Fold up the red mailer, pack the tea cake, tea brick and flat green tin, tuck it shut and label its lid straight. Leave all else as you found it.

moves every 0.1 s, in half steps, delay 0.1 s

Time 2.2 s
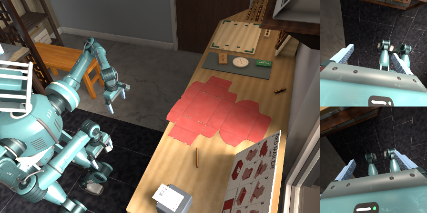C547 R408759415499600500456500410110e361715357 L416753494501600500455501411110e383701561

hold
R500494500 L500494500
R500480500e500482500 L500480500e500482500
R500464500e500464500 L500464500e500464500
R500452500e500452500 L500452500e500452500
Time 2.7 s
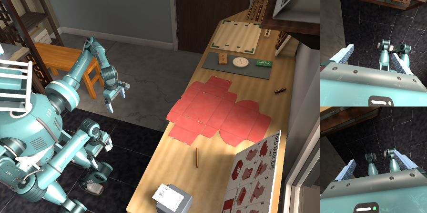C547 R408756415499600500455500410110e361713357 L416750494501600500455500411110e383700561

R500450500e500452500 L500450500e500452500
R500454500e500454500 L500454500e500454500
R500466500e500460500 L500466500e502460502
R500484500 L500484500
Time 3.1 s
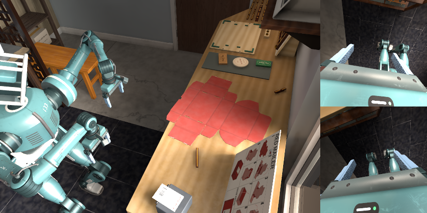C547 R408746415500600500456500410110e361703357 L416740494501600500455501410110e383690561

hold
hold
hold
hold
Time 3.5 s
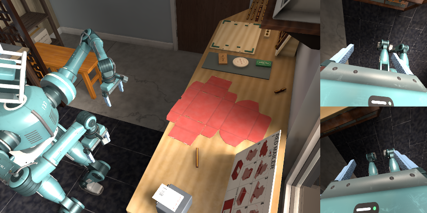C547 R408745415499600500456500410110e361701356 L416739494501600500455500410110e383687561

hold
L502500502
L506500504498498500500
L510500507494494500500
L517500511492492500500e495522512
